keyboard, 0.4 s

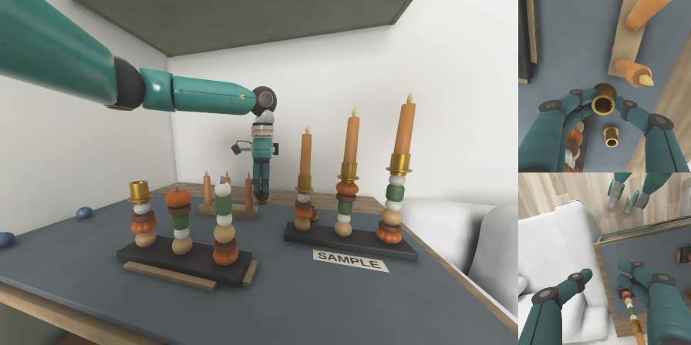R 254 -47 56, 1 100 0, -91 1 42, 34, tips 0 -26 146, 12 25 147, -12 25 147. L 10 143 461, 0 100 0, 12 0 99, 20, tips 0 19 144, 12 -19 146, -12 -18 146. Base. Head 46 11. Camera 247, 0 19 98, 100 0 0

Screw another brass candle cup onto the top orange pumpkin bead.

R> x1 L> a36 r56 s35 q16 x14
